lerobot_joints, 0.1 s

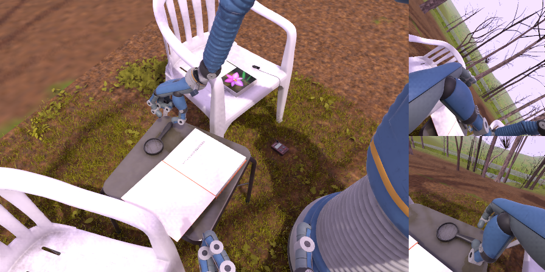R joints 94 28 -8 78 -21 28 42, 709 -633 512, 21 19 -96, 76 -65 4, 26, tips 29 39 176, 30 111 178, 11 70 120, -19 65 107. L joints 95 46 40 106 82 -50 -93, 614 67 906, -13 -99 6, -99 12 -3, 154, tips 26 17 196, 37 -167 199, 7 -168 200, -22 -169 194. Torso joints 170. Camera 761 246 1483, -15 -61 -78, -97 24 0
{"right_j1.pos": 94.0, "right_j2.pos": 28.1, "right_j3.pos": -8.3, "right_j4.pos": 77.6, "right_j5.pos": -21.0, "right_j6.pos": 28.2, "right_j7.pos": 42.2, "right_grip.pos": 17, "right_thumb_x.pos": 29.3, "right_thumb_y.pos": 38.8, "right_thumb_z.pos": 175.7, "right_index_x.pos": 30.3, "right_index_y.pos": 111.4, "right_index_z.pos": 177.9, "right_middle_x.pos": 10.6, "right_middle_y.pos": 70.3, "right_middle_z.pos": 120.0, "right_ring_x.pos": -18.5, "right_ring_y.pos": 64.6, "right_ring_z.pos": 106.5, "left_j1.pos": 94.6, "left_j2.pos": 46.4, "left_j3.pos": 39.9, "left_j4.pos": 106.3, "left_j5.pos": 82.2, "left_j6.pos": -49.9, "left_j7.pos": -93.0, "left_grip.pos": 100, "left_thumb_x.pos": 26.4, "left_thumb_y.pos": 17.3, "left_thumb_z.pos": 196.4, "left_index_x.pos": 37.1, "left_index_y.pos": -167.0, "left_index_z.pos": 198.5, "left_middle_x.pos": 7.0, "left_middle_y.pos": -167.6, "left_middle_z.pos": 199.6, "left_ring_x.pos": -22.1, "left_ring_y.pos": -168.6, "left_ring_z.pos": 193.7, "t1.pos": 169.9}

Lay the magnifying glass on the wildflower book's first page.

{"right_j1.pos": 94.0, "right_j2.pos": 28.1, "right_j3.pos": -8.2, "right_j4.pos": 77.6, "right_j5.pos": -21.1, "right_j6.pos": 28.2, "right_j7.pos": 42.2, "right_grip.pos": 14, "right_thumb_x.pos": 29.2, "right_thumb_y.pos": 42.3, "right_thumb_z.pos": 175.7, "right_index_x.pos": 30.2, "right_index_y.pos": 107.3, "right_index_z.pos": 177.9, "right_middle_x.pos": 11.3, "right_middle_y.pos": 69.7, "right_middle_z.pos": 119.8, "right_ring_x.pos": -18.5, "right_ring_y.pos": 64.6, "right_ring_z.pos": 107.2, "left_j1.pos": 94.6, "left_j2.pos": 46.4, "left_j3.pos": 39.9, "left_j4.pos": 106.3, "left_j5.pos": 82.2, "left_j6.pos": -49.9, "left_j7.pos": -93.0, "left_grip.pos": 100, "left_thumb_x.pos": 26.4, "left_thumb_y.pos": 17.3, "left_thumb_z.pos": 196.4, "left_index_x.pos": 37.1, "left_index_y.pos": -167.0, "left_index_z.pos": 198.5, "left_middle_x.pos": 7.0, "left_middle_y.pos": -167.6, "left_middle_z.pos": 199.6, "left_ring_x.pos": -22.1, "left_ring_y.pos": -168.6, "left_ring_z.pos": 193.7, "t1.pos": 169.9}
